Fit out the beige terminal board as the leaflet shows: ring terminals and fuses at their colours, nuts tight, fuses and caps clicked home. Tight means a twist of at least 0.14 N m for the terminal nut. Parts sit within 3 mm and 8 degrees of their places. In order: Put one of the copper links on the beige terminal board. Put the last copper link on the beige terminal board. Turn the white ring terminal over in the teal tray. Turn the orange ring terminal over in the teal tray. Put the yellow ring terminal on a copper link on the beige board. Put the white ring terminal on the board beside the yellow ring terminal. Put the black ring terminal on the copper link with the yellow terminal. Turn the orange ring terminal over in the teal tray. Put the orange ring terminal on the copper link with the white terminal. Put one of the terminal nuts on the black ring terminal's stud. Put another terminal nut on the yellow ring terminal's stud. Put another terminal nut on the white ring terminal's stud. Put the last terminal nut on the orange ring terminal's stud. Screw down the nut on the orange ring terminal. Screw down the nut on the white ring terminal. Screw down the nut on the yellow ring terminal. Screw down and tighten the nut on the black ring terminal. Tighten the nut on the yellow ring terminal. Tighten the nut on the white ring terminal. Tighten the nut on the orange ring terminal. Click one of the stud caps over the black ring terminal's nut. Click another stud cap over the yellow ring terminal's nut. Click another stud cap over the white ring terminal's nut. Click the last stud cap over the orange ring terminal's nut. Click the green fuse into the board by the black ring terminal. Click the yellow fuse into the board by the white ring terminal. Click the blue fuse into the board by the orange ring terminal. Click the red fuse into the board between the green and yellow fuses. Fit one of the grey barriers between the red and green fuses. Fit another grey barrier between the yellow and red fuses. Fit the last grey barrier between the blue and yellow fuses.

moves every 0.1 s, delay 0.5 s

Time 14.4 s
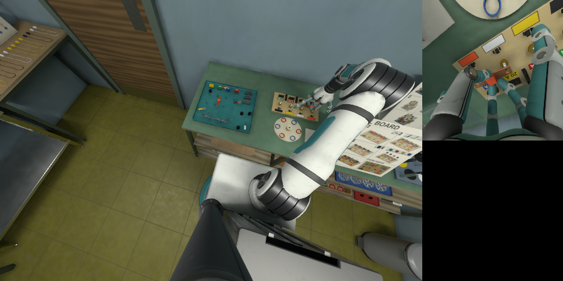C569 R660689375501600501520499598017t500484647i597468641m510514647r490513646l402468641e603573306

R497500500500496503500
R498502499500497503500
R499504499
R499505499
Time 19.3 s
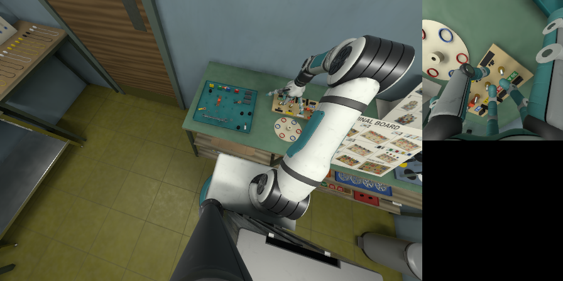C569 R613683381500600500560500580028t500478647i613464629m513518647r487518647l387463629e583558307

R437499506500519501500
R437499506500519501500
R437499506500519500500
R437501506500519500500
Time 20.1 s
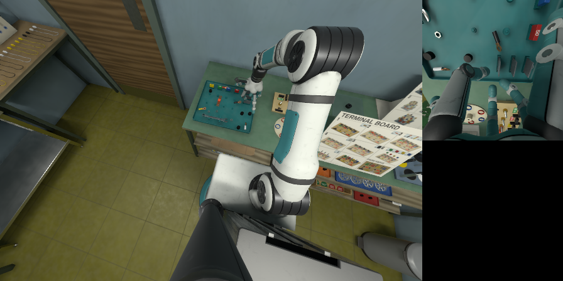C569 R558683387500600499594500535028t500478647i613464629m513518647r487518647l387463629e558554309

R460506503500512501500
R476503501500507501500
R491500500
R499499500501501500500
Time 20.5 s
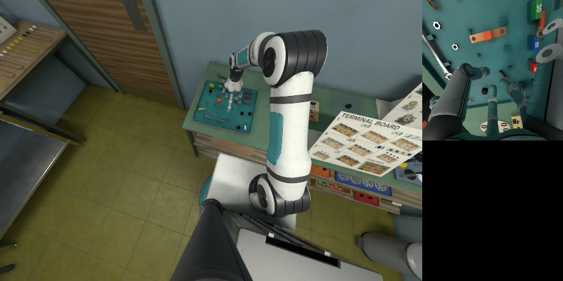C569 R531685390500600499600500507028t500478647i613464629m513518647r487518647l387463629e545557312

hold
hold
hold
hold
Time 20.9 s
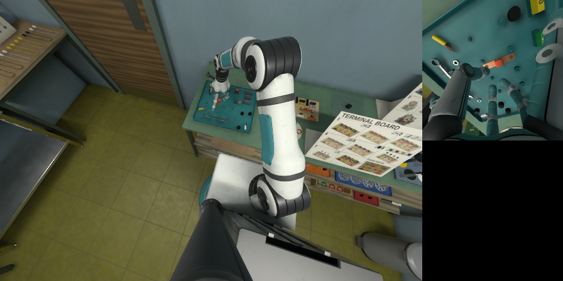C569 R516688392500600499600499492028t500478647i613464629m513518647r487518647l387463629e537562314

hold
R502499498
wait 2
R501498499
hold
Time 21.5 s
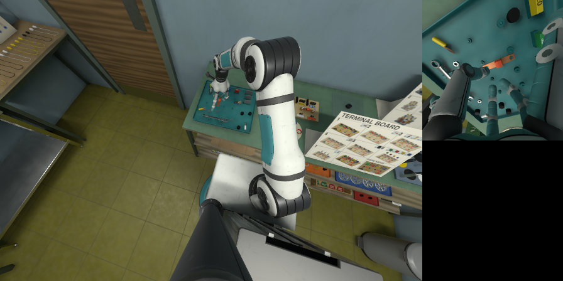C569 R516688392500600499600499491028t500478647i613464629m513518647r487518647l387463629e537562314

hold
hold
hold
hold
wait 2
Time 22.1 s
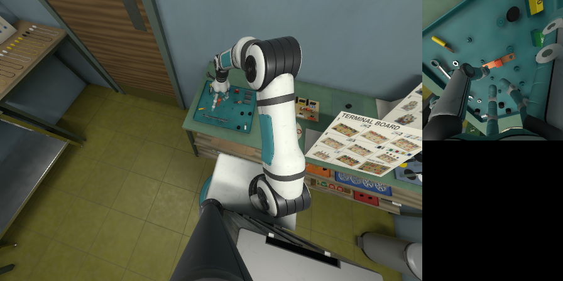C569 R516688392500600499600499491028t500478647i613464629m513518647r487518647l387463629e537562314

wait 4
R501510506
R502520513501500501500
R502526512
R502523507
R501519502
R501513500
R500506499
hold
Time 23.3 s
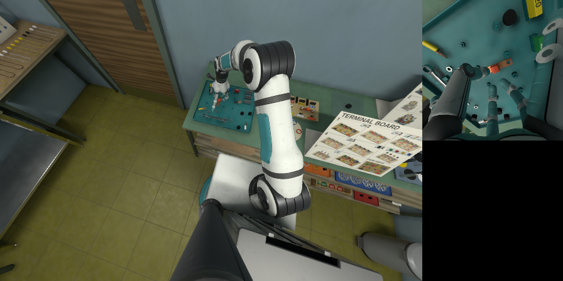C569 R517693396500600500600500491028t500478647i613464629m513518647r487518647l387463629e537566317

Rm501501500
hold
Rt500503500m498498500r501498500
Rt500506500m497496500r503496500
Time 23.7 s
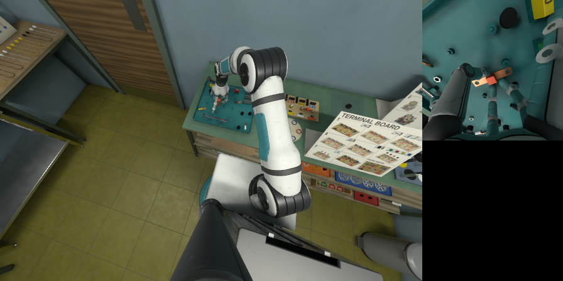C569 R517701397500600500600500491028t500478647i613464629m513518647r487518647l387463629e536573321

Rr503496500
Rt500506500m497495500r503495500
Rt500502500m499499500r503495500
Rt500501499r504495499
Rt500505498m498496498r502498498l501500500
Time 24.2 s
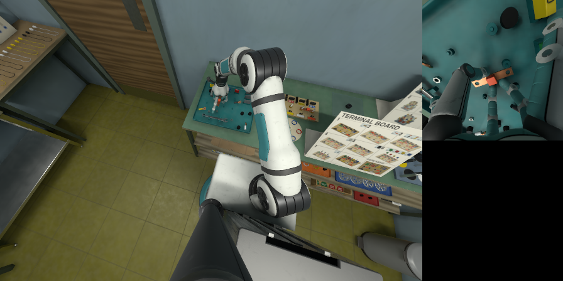C569 R517701397500600500600500491026t500479647i613464629m512517647r487517647l387463629e536573321

Rt500508496i496501503m497495497r502497497l503501503
Ri494502505l505502505
Rt500506497i494502505l506502505
Ri494502505r502496498l506502505
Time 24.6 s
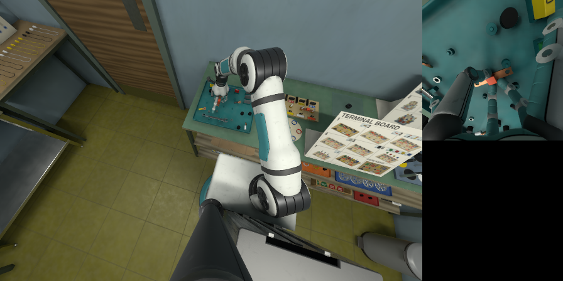C569 R517701397500600500600500491018t500483648i613464629m510515648r490513648l387463629e536573321

Ri494502505l504501504
Ri494502504l505502504
R501498499i495502503l503501502
R501492499i496501502l501500500
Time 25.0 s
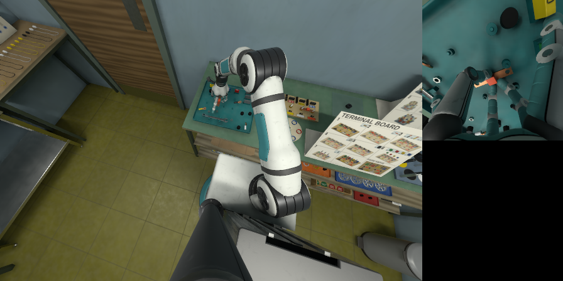C569 R517701397500600500600500491017t500484647i608465633m510515647r491513647l390464632e536573321

R501484499i498501502m498495498
R501476499t500505498i500499500l494498496
R500474499i501499499
R500483499i502499499r501496498l494498495
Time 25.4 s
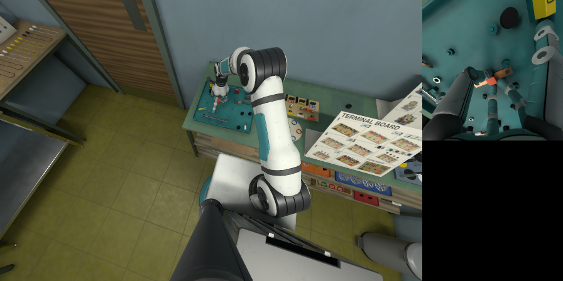C569 R517701397500600500600500491017t500484647i601467638m510515647r491513647l397467638e536573321

hold
R501499499
Ri501500499l496499497
R503497498500501500500
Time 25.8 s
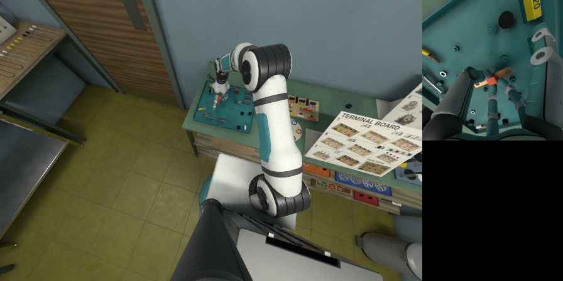C569 R517694397500600500600500491017t500484647i599468640m510514647r491513647l399467639e537569319

R516492497500506500500
R532486495500513500500
R548480494500519500500
R557480492500524500500
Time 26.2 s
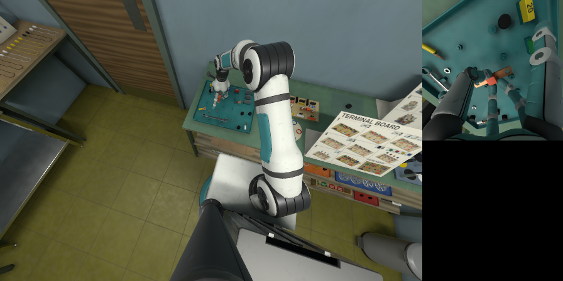C569 R517692397500600500600500491017t500484648i601467639m510514647r491513647l398467639e537567318

R562484492500526500500
R564490492499527500500
R565495492499527500500t500506497i498501501
R565498492500527500500i497501502l500500499
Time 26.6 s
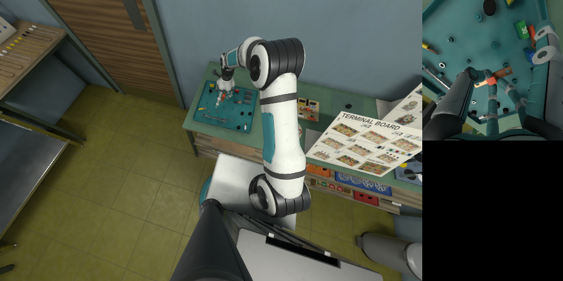C569 R526688396500600500598500478017t500484648i602467638m510514647r491513647l395466636e541564316

R565499491500527499500i497501502
R565499491499527499500m498494497r502495498
R565499491499527499500i498501501l498499499
R565499492500527499500
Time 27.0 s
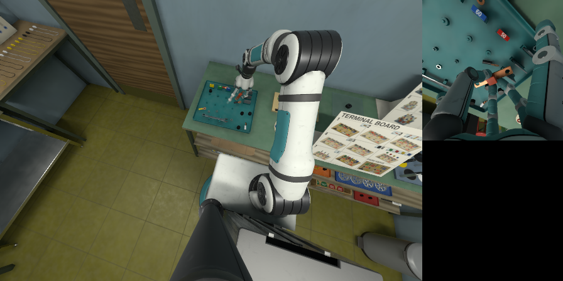C569 R553682393499600500582501443017t500484648i602467638m510514647r491513647l395466636e553557313

R564501492500527499500
R564503491500527500500
R563506492500526500500r501496498l501500500
R559509492500524499500
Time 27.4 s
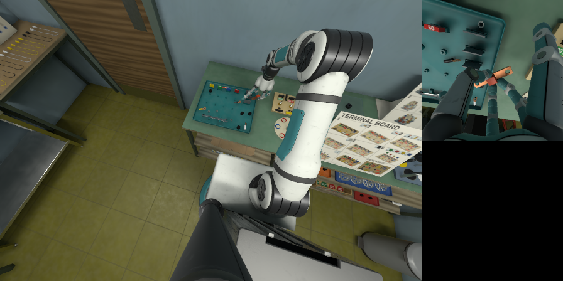C569 R580682390499600499552500415017t500484647i599468640m510514647r491513647l399467639e565556311

R547509494500519499500l502501502
R534506495500514499500m498495498r501495498l504502503
R517503497500508499500r501496498l503501502
R505500498t500505497i502499499m498496498l499500499
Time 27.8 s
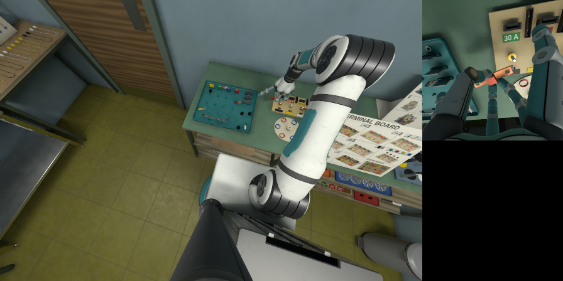C569 R608684386499600500514500401017t500484647i598469640m510514647r491513647l396466637e578559310

Rl499500499
Ri503499499
Rt500505498i502499499
hold
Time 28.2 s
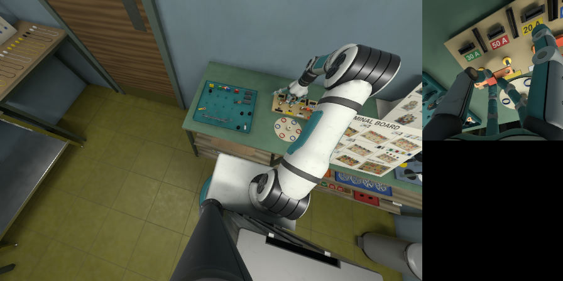C569 R626687384499600499488499401017t500484647i598469640m510514647r491513647l399467639e588565310

hold
R499500500
hold
hold
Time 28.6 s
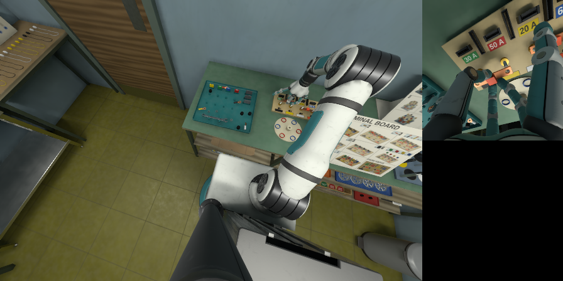C569 R626687384499600499487499401017t500484647i601467639m510514647r490513647l399468639e588565310

R500498499
hold
R501500499500499500500
R502503500500498499500
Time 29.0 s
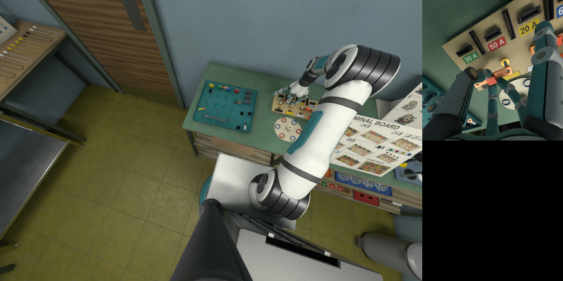C569 R626688384499600499487499401017t500484647i601467639m510514647r490513647l399468639e588566311

R502505500
R501505500
R501505499
R501505499
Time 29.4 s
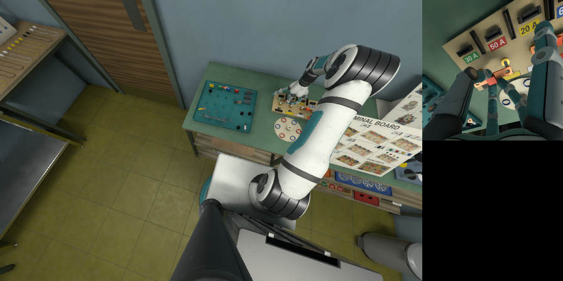C569 R626687384500600499487499401017t500484647i601467639m510514647r490513647l399468639e588566311

R500506499
R500507499
R500509499
R500509499
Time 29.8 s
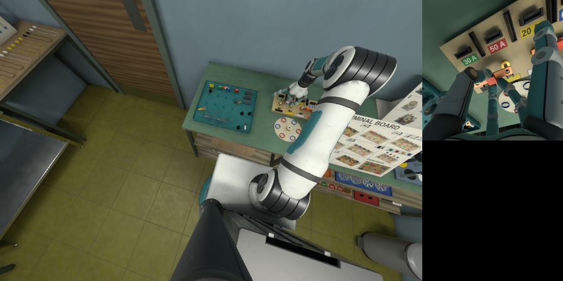C569 R627690385500600499489499401017t500484647i601467639m510514647r490513647l399468639e589567311

R500507499
Rm500495498r500496498l499499499
hold
hold
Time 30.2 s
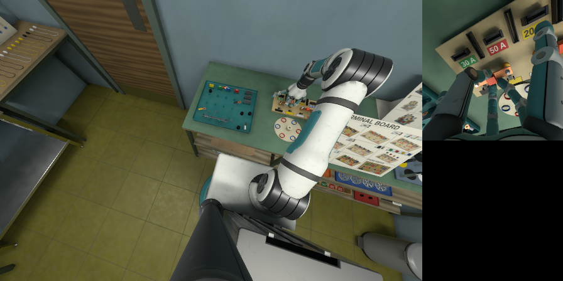C569 R627693385500600499489499401017t500484647i601467639m510514647r490513647l399468639e589569312

Rt500503498m500498499r500498499
R500499499t500501500m499500500r500500501l501501501
Rt500499500m500501500r500501500
Rt500499500m501501500r500501500
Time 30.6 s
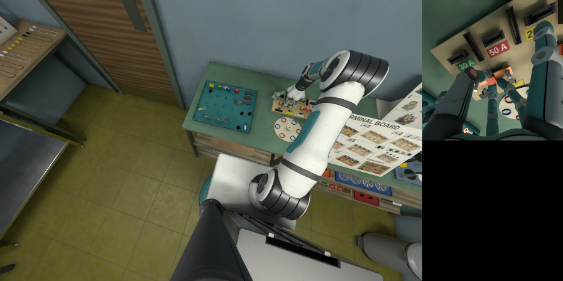C569 R627696385500600499489499401017t500484647i601467639m510514647r490513647l399467639e590571313

Rt500499500r499501500
Rt500499500m501501500r499501500
Rt500495500i501500499m503504500r497503500l499500499
Rt500496499i506498496m502503499r498503499l494498495
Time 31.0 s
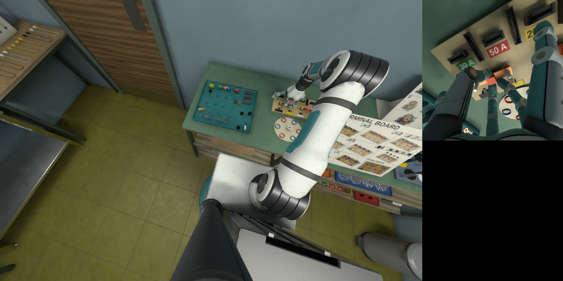C569 R627696385500600499489499401019t500483648i601467639m510515647r490514647l399467638e590570313

Ri508497493m501502499l491497493
Ri508497493l492497494
Rl494498495
Ri505499495m500499500l496498496
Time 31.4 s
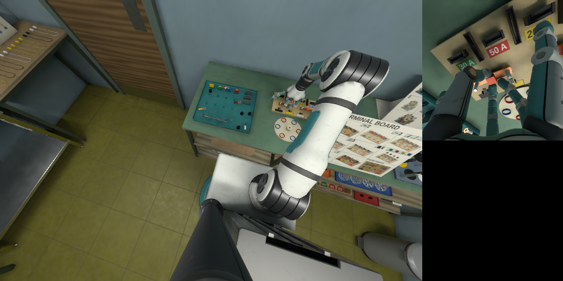C569 R627696385500600499489499401021t500482648i601467639m511516647r489515647l400468639e590570313

Rl497499497
hold
Ri505498495
R500492499
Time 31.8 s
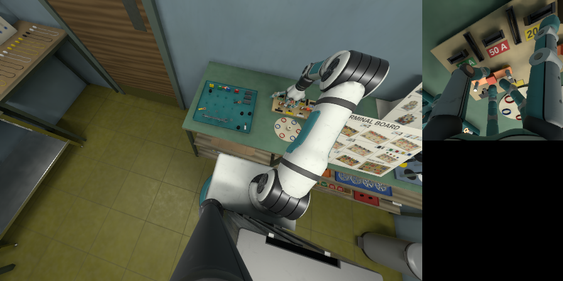C569 R627696385500600499489499401028t500478647i607465634m512518646r487517646l391465633e590570313

R500479499i505498495
R500470499
R500469499
R500477499i502499498
R500489499
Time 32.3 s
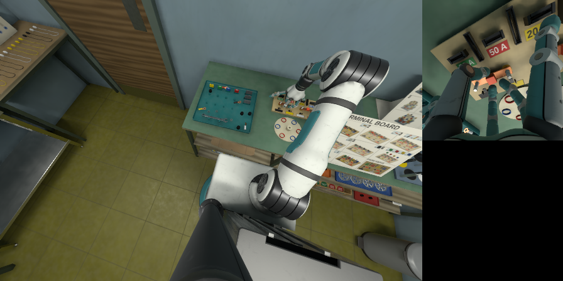C569 R627696385500600499489499401027t500478647i608465634m512517646r487518646l388464629e590570313

hold
hold
Rt500501500i503499497
Rt500509499i494503505m500501502r500500502l508503507
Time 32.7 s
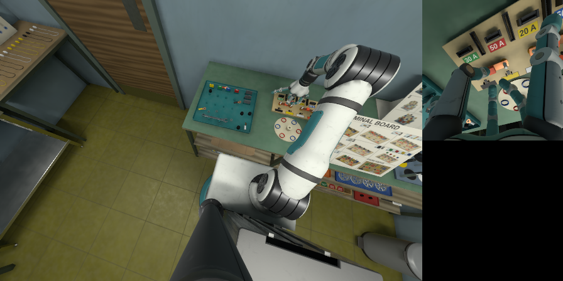C569 R627685385501600500489500401027t500478647i608465633m512517646r487518646l388464629e588565310

Rt500524495i467513519m499499504r499504506l537515524
Rt500535491i438524523m501502508r501502506l565526527
Rt500535486i435525515m503504507r500504507l573530519
Rt500524488m500500503r502500503l552521507
Rr503498500l521509500
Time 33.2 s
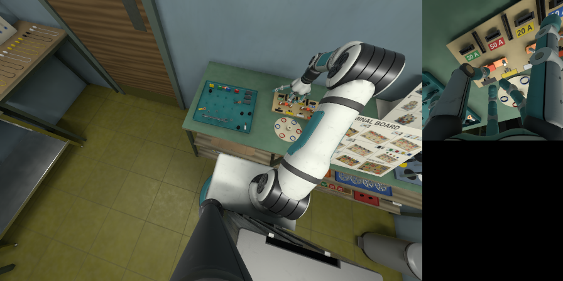C569 R627683385500600499489499401027t500478647i608465634m512517646r487518646l388464629e588564309

Rt500503497i488504498m499499500r502499500l508503499
Rt500497502i489503496m499499498r501498497l509502496
Rt500489508i487502485m498497486r501496486l512501485
Rt500485510i491499467m499499468r499497467l510498466
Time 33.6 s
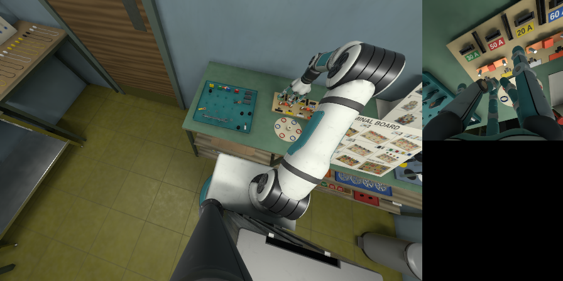C569 R627683385500600499489499401026t500512639i555485657m515521654r486522654l444487657e588564309

Rt500483511i502496459m503503461r496501460l498494458
Rt500485510i508495468m503507470r497506470l493494470
Rl492496486
Rt500494503m502504496r497504497l494497497
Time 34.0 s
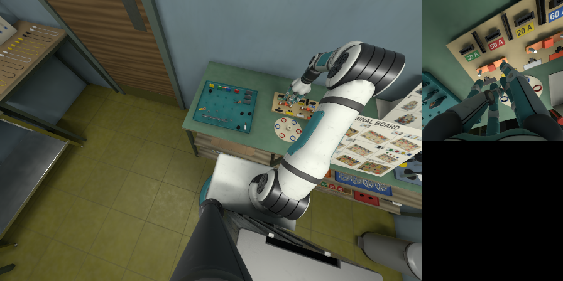C569 R627683385500600499489499401031t500523632i529495655m514519655r488521655l471497656e588564309

Ri502499498m502502497r498503497l497499497
R498499497m501501496r499502496l498499497
R486500490500497500500t500499500m501501497
R472501482500494500500
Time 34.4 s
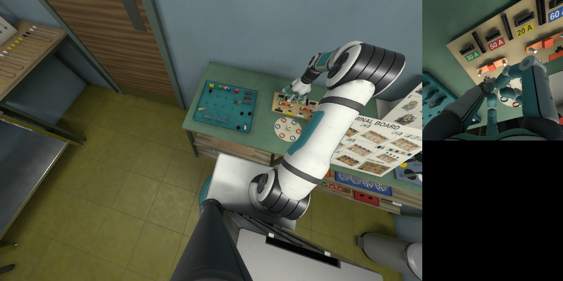C569 R627683385500600499489499401017t500506644i521493614m513517616r487517615l480494614e588564309

R457502474500491500500
R448503468500489501500
R444503466500488501500
R444503466500488501500
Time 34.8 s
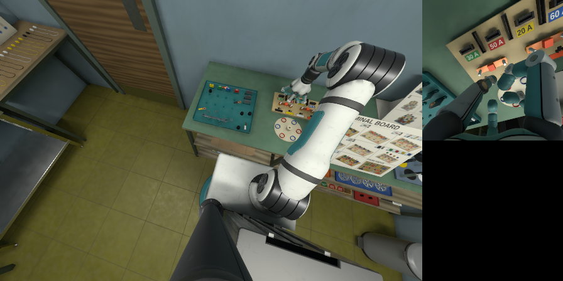C569 R627683384500600499489499401019t500500647i525491608m515521610r484522610l475492609e587563309

R445504465500489500500
R445504465500489500500
R444503465500488501500
R445503466500488501500
